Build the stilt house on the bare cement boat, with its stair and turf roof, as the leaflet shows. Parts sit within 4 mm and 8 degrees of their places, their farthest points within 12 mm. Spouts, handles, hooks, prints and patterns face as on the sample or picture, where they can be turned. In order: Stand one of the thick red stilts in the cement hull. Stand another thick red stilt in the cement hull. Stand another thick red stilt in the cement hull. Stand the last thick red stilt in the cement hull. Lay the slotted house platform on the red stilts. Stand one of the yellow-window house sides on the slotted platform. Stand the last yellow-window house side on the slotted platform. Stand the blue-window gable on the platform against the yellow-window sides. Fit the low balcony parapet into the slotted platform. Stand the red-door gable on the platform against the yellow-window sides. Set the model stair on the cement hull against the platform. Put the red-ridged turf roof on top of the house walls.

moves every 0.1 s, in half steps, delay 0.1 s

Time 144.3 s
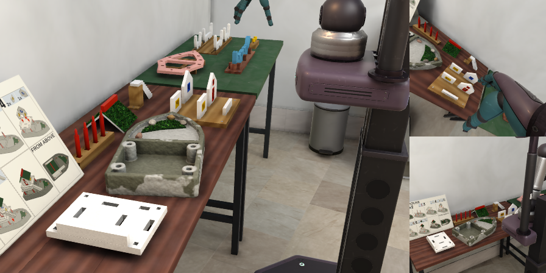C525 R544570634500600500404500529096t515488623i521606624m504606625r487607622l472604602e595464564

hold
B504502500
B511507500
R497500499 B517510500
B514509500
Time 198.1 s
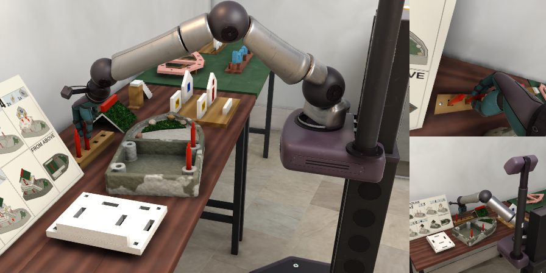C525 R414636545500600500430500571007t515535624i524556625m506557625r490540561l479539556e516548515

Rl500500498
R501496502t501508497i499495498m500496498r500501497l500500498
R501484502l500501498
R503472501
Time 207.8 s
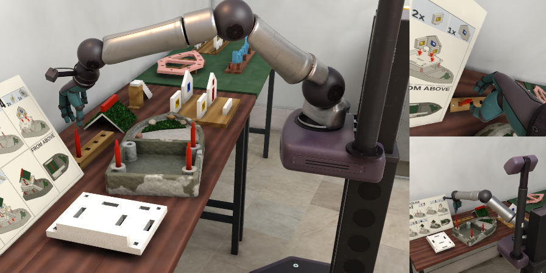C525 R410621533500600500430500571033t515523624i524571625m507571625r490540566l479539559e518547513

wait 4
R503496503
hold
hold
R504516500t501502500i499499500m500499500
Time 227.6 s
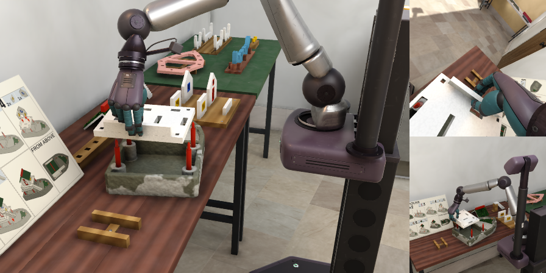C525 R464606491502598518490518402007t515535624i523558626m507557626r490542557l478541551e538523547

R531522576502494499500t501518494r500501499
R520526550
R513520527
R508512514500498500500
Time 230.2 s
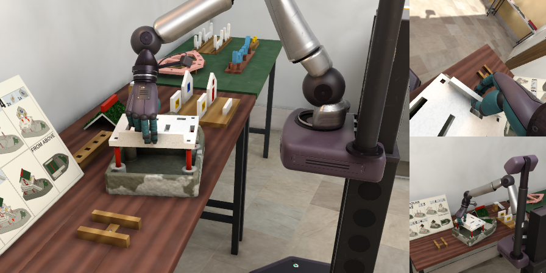C525 R469618501500599516498516401007t515535624i523558626m507557626r490543556l478541551e538524553

R502508506494500500500
R502506506494500500500
R502506506492500501500
R502506506492500501500t500517494i499492497m499489495l500501500
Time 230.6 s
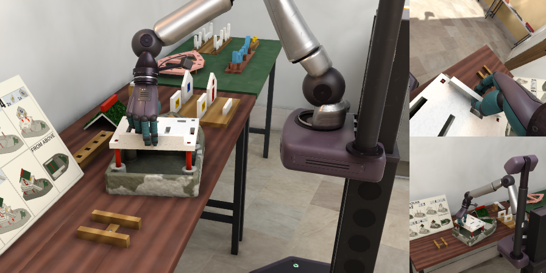C525 R469619501500599512498512401007t515536624i523558626m507557626r490543556l478541551e537525555

hold
hold
hold
hold
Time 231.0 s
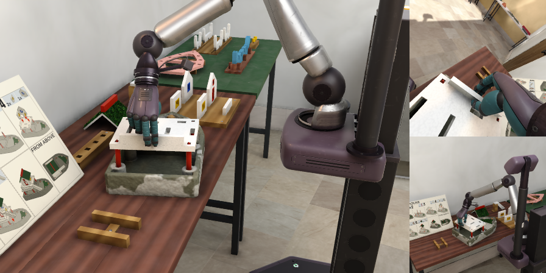C525 R469620501500600509498509400007t515536624i524558626m507557626r490543556l478542551e537525556

R501500502
R501498502t500513496i499494498m499491496
Rt500504499i500498500m500497499
Rt500499500i500501500m500501500
Rt500497500i500503500m500503500
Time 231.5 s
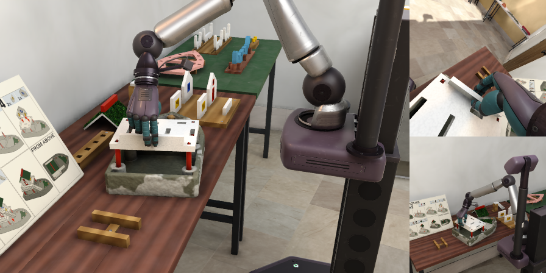C525 R469620501500600509498509400008t516535625i524559626m507558626r490543556l478542551e537525556

Rt500495500i500505500m500505500
R503498501t499488499i500511499m500513499r500498504l501498503
Rt500491500i500508500m500510500r500499504l500499503
Rt500495500m499505500r500498507l500499504
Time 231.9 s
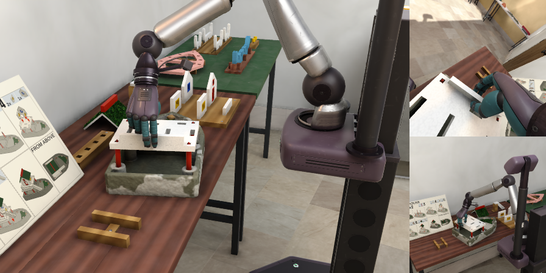C525 R469620501500600509498509400026t515526624i524567625m507567626r490541558l478541553e537525556

Ri500501500l500499502
Rr500500504l501498504
Rr500500502
Rr500500502
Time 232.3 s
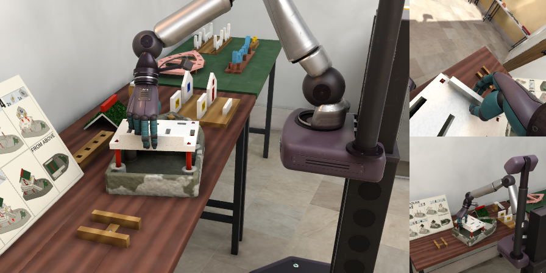C525 R469620501500600509498509400030t515524624i524569625m506569626r490541564l478539557e537525556

Rl500500502
Rr500500501
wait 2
R503482501
R503464503t500498500i500502500m500502499
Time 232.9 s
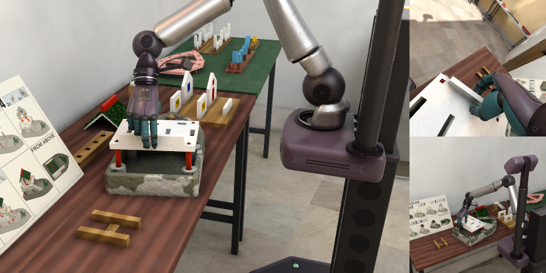C525 R469619501500600509498509400030t515524624i524569625m506569626r490540566l478539559e537525556

R503448503
R503442507500504500500
R508450525500510500500
R513462544498520501500
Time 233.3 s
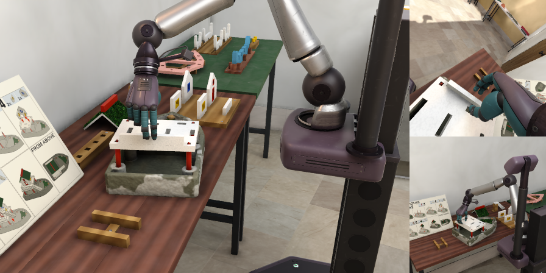C525 R469611502500600509497509401034t515522624i524571625m506571625r490540566l478539559e541522555

R521476573498530501500
R527488593498540501500
R531498608497546499500
R533504614498550501500
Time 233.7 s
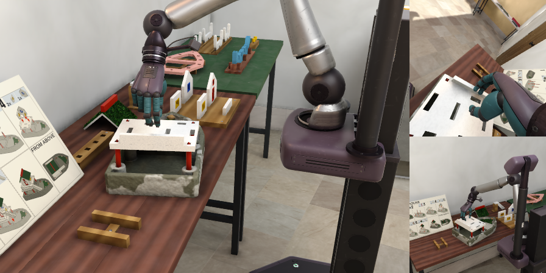C525 R472609515501600508478508403034t515522624i524571625m506571625r490540566l478539560e552518557

R533510618498550501500
R533512618498550501500
R533514620498552501500
R533516620498552501500
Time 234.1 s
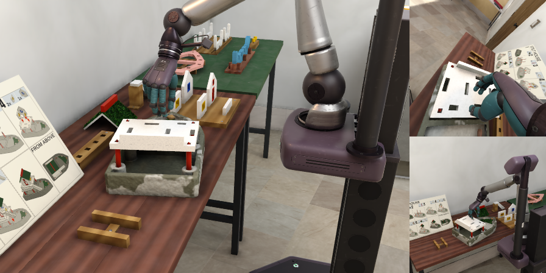C525 R477611533503600506452507413034t515522624i524571625m506571625r490540566l478539560e562514557

R535516620498552501500
R534518618498550501500
R534518618499550503500
R534518618499550503500
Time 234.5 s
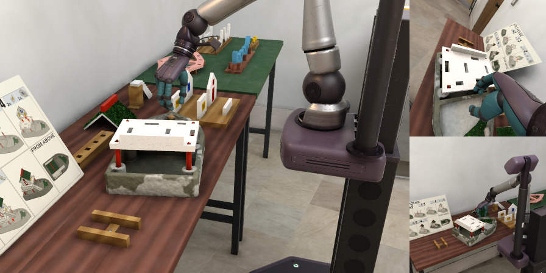C525 R482613552504600504429505429034t515522624i524571625m506571625r490540566l478539560e569512557

R534518618499552503500
R534520618499552503500
R534520618499552503500
R533520618499552503500
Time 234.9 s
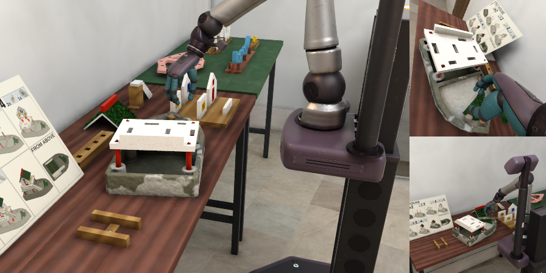C525 R487617570503600502412504452034t515522624i524571625m506571625r490540566l478539560e572512557

R533522618499550503500
R534522618501550502500
R534522618501550502500
R534524618501552502500
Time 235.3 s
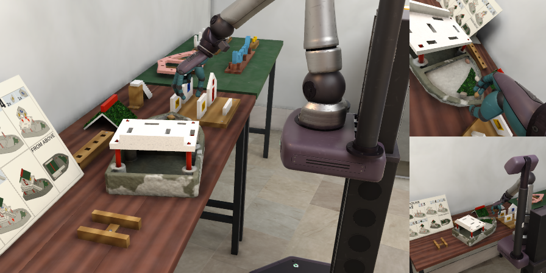C525 R492620589502600500402502478034t515522624i524571625m506571625r490540566l478539560e573512560

R534524618501552502500
R534526616501552502500
R533526614501550502500
R531528610501548504500
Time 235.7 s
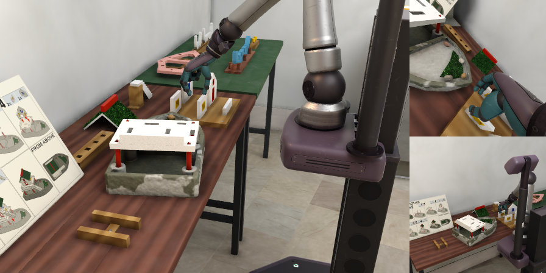C525 R497624607501600500400501506034t515522624i524571625m506571625r490540566l478539560e572514565

R527528593501540504500
R523528573501532502500
R515520543
R509510522
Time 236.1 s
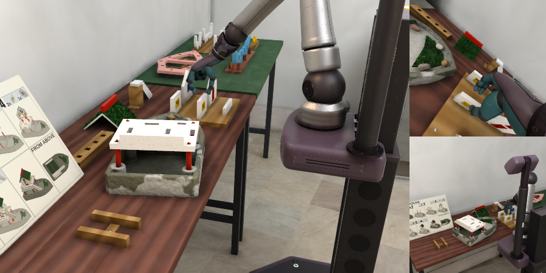C525 R500629620500600499403500525034t515522624i524571625m506571625r490540566l478539560e571516571

hold
hold
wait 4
R500500496
hold
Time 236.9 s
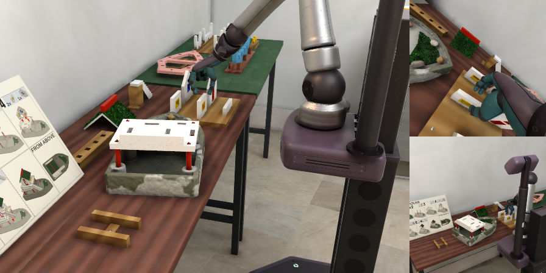C525 R501629621500600500404500526034t515522624i524571625m506571625r490540566l478539560e571516571

hold
hold
hold
R500516500500502500500t500505500i500495500m500496500
R499532498
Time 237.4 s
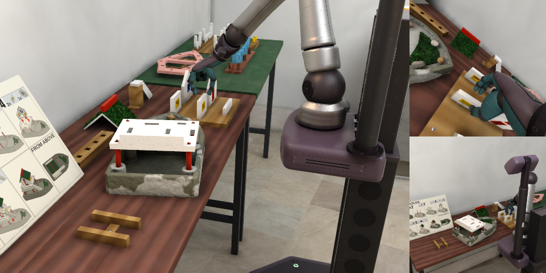C525 R500630621500600500404500526032t515523624i524570625m506570625r490540566l478539560e571516572

R497544499t500505500i500495500m500496500
R497542499t500501500i500499500m501500500
R500530500t500505499i499497499m500498500r500500499l501500499
Rt500502500i500499500r500500501l501500500
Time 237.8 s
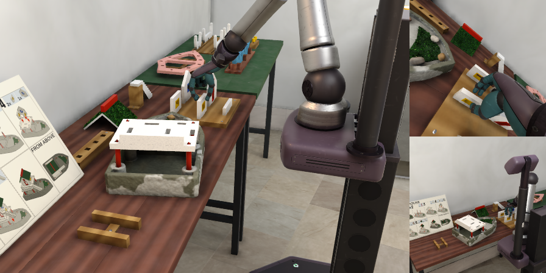C525 R500636621500600500404500527024t515528624i524566625m506567625r490540566l479539559e570519577

Rt500504499i500497500r500500499
Rt500502500i500497500m500496500r500500501
Rt500503500i500495500
Ri500496500m500496500
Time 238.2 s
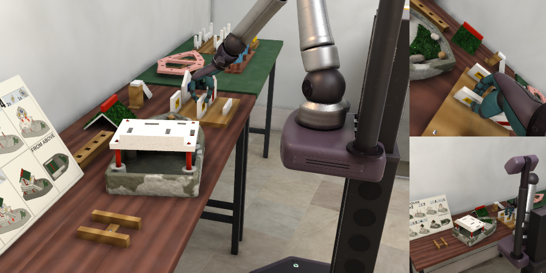C525 R500637621500600500404500527016t515532624i524562625m506563625r490540566l479539559e571519578

Rt500503500i500496500m500496500
Ri500495500m500496500
Rt500503500i500495500m500496500
Rt500498500i500500499m500496500
